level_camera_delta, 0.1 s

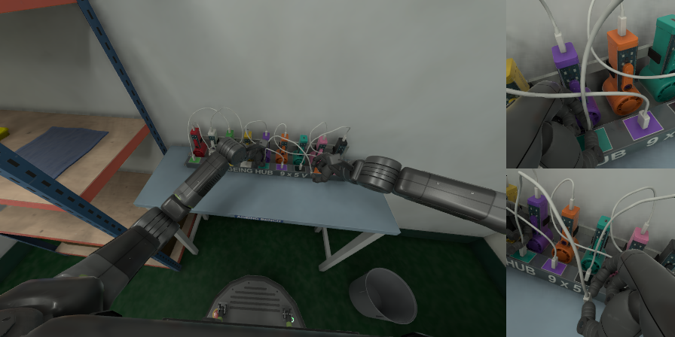R 204 463 371, -41 90 12, 12 -8 99, 1, tips 19 36 106, 19 58 108, 6 45 62, -10 43 56, -22 42 51. L 48 522 487, 48 88 -1, -12 5 -99, 0, tips 19 -39 104, 19 -57 107, 6 -43 74, -10 -40 66, -21 -39 60. Base. Camera 580, 0 76 65, 100 0 0

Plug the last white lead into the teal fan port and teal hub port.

R500500501500500500499t501508496i501492496m500500500r500500499l501499500 L500513499499500501500t499500500i500503499m500500498r500499498l500499498 B500500500
